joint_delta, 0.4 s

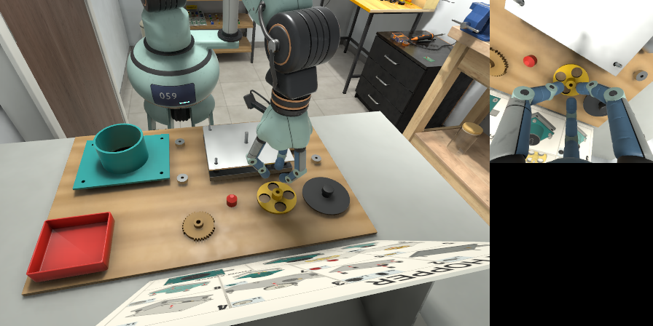R joints -22 43 69 -3 60 -70, 564 230 81, 1 0 -100, -5 100 0, 22, tips 0 -22 145, 15 9 144, -15 9 144. Torso joints 273. Base. Camera 916 94 470, -69 14 -71, 15 99 5

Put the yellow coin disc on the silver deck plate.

R500534467500497500511t500497502i506504502m494503502
